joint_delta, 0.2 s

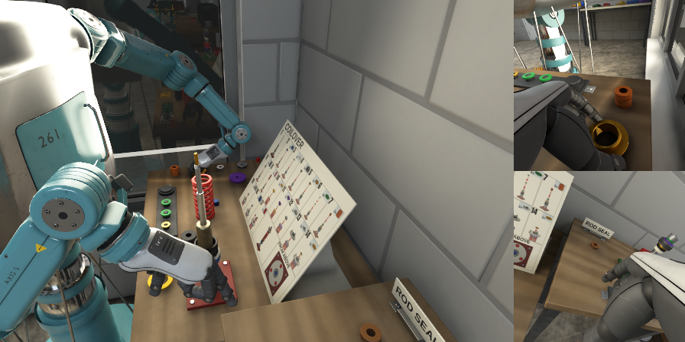R joints 17 17 -5 134 17 -102 23, 439 -220 920, 0 14 -99, 100 -4 0, 72, tips 15 -12 123, 16 105 124, 6 44 74. L joints 54 56 -93 59 107 -90 -114, 236 466 714, -49 31 -82, 54 84 0, 35, tips 16 -10 124, 15 -77 125, 6 -44 69. Torso joints 303. Base. Camera 573 -535 1329, -10 85 -51, 99 12 0

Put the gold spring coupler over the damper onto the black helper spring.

R500500500500500500500499t500500500i500500500m500500500 L499499500498500501499485t500482498i501516497m500500497 B500500500
